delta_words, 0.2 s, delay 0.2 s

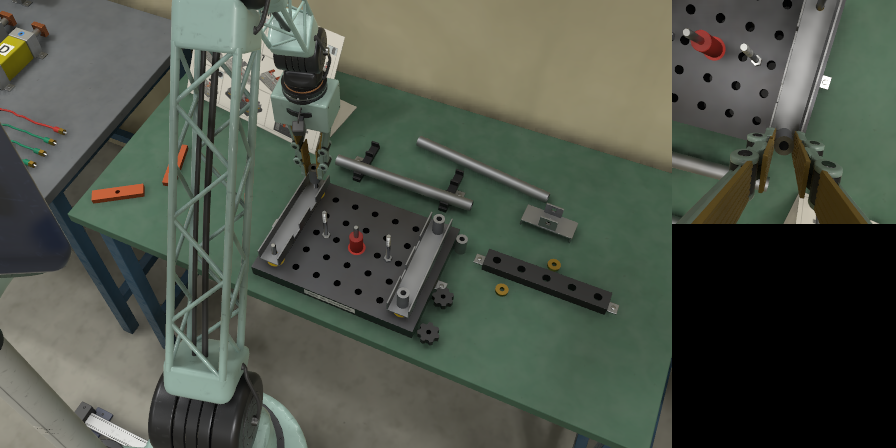R -101 1239 1031, 0 100 0, -95 0 31, 24. Base. Camera 1368, -3 82 57, 100 4 0

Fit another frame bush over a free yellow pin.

R down 22 close 10 B500500500
